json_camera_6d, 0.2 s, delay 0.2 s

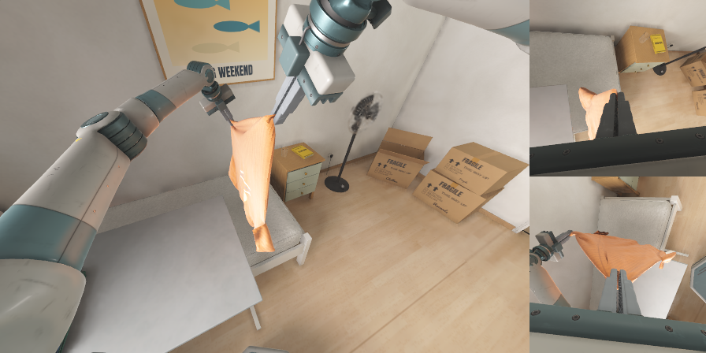R 29 -130 382, -29 30 91, 36 91 -19, 5. L -155 -256 827, 23 33 92, 83 -56 0, 3. Base. Camera 920, 0 -76 -65
{"right": {"position": [0.029, -0.130, 0.382], "rotation": [0.885, -0.274, 0.377, 0.362, 0.913, -0.186], "gripper": 0.005}, "left": {"position": [-0.155, -0.256, 0.827], "rotation": [-0.513, -0.758, 0.403, 0.828, -0.560, 0.000], "gripper": 0.003}, "base": [0.000, 0.000, 0.000]}

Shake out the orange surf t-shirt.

{"right": {"position": [0.029, -0.130, 0.381], "rotation": [0.884, -0.274, 0.379, 0.363, 0.913, -0.186], "gripper": 0.003}, "left": {"position": [-0.155, -0.256, 0.827], "rotation": [-0.513, -0.760, 0.400, 0.829, -0.559, 0.000], "gripper": 0.000}, "base": [0.000, 0.000, 0.000]}
